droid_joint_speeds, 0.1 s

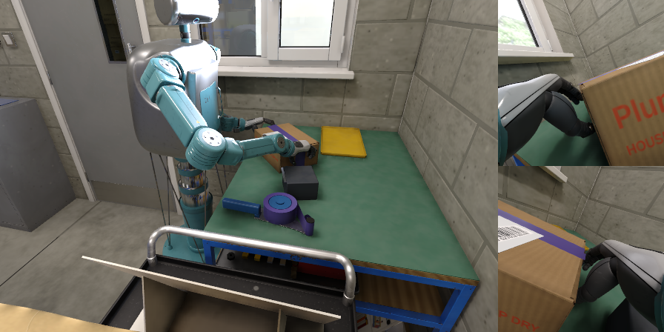R joints 56 40 -80 96 -147 20 -129, 518 -48 875, 11 47 -88, 83 45 34, 54, tips 12 12 125, 20 81 126, 4 82 125. L joints -17 26 -44 125 -77 -69 107, 357 188 874, 71 1 -70, -60 -52 -61, 53, tips 13 -13 124, 19 -81 125, 4 -82 125. Torso joints 334. Base. Camera 516 -1061 1409, -18 85 -49, 98 20 -3

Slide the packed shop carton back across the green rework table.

[0.09, 0.04, 0.00, 0.10, 0.06, 0.09, 0.01, 0.39, 0.017, -0.002, -0.001, 0.000, 0.000, 0.000, 0.000, 0.000, 0.000, -0.01, 0.00, 0.02, 0.14, 0.06, -0.01, -0.14, 0.38, 0.007, 0.010, 0.000, 0.016, 0.002, -0.002, 0.000, 0.000, 0.000, 0.001, 0.000, 0.000, 0.00]
